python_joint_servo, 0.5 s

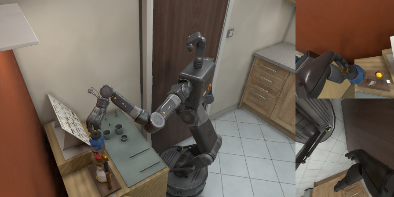R joints -15 8 -30 100 -16 -115 21, 91 -196 717, -81 -41 -42, 54 -26 -80, 96, tips 15 -12 123, 21 106 124, 4 106 125, -13 107 122, -28 104 102. L joints 149 95 -112 83 40 -109 57, 260 747 1227, 2 2 -100, 1 -100 -2, 12, tips 15 -33 124, 23 -60 125, 6 -59 125, -10 -42 56, -22 -42 51. Torso joints 382. Base. Camera -422 1314 2055, 42 -68 -59, -85 -53 0
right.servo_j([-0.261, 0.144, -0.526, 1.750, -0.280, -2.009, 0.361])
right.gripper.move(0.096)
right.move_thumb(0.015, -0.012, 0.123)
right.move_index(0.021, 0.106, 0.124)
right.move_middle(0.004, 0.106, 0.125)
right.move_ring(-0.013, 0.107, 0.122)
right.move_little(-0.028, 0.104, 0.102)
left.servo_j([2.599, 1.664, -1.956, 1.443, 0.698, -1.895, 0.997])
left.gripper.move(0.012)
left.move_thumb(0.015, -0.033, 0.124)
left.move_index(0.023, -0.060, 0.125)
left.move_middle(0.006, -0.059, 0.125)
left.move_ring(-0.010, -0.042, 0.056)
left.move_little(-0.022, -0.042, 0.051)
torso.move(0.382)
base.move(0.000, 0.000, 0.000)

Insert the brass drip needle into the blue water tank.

right.servo_j([-0.261, 0.144, -0.526, 1.749, -0.280, -2.009, 0.360])
left.servo_j([2.574, 1.697, -1.965, 1.470, 0.703, -1.870, 1.024])
left.gripper.move(0.000)
left.move_thumb(0.018, -0.048, 0.119)
left.move_index(0.022, -0.050, 0.121)
left.move_middle(0.006, -0.053, 0.122)
left.move_little(-0.021, -0.042, 0.051)
